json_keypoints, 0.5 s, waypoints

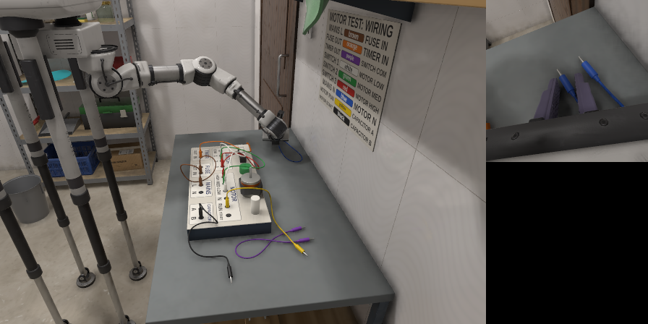R 881 142 17, 16 79 -59, 98 -19 1, 24. Base. Camera 595 -1120 636, 9 86 -50, 99 -11 -1
{"arm": {"points": [861.7, 47.2, 88.6, 859.9, 146.0, 17.1, 902.6, 137.6, 17.7]}, "base": [0.0, 0.0, 0.000]}

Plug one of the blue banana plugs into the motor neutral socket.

{"arm": {"points": [861.6, 47.4, 88.7, 871.4, 143.9, 17.3, 891.0, 140.0, 17.6]}, "base": [-0.1, -0.2, 0.000]}
